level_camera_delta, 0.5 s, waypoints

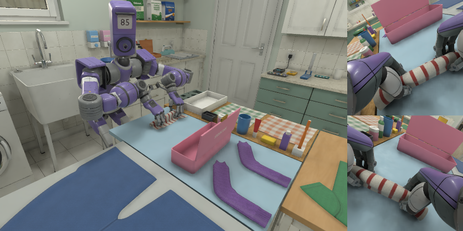R -64 525 969, 14 98 15, 74 0 -68, 11, tips 16 36 122, 21 61 124, 5 62 124, -12 58 122. L 15 524 1054, -13 98 -15, -73 0 68, 10, tips 16 -33 123, 21 -59 125, 4 -58 125, -12 -57 122. Base. Camera 542, 1 45 89, 100 -3 0

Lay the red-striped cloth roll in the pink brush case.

R501483499497500496489t500505498i499495499m500499500r500500500 L501483499496500496499t499499500i499501500m500500501r500502499 B500500500
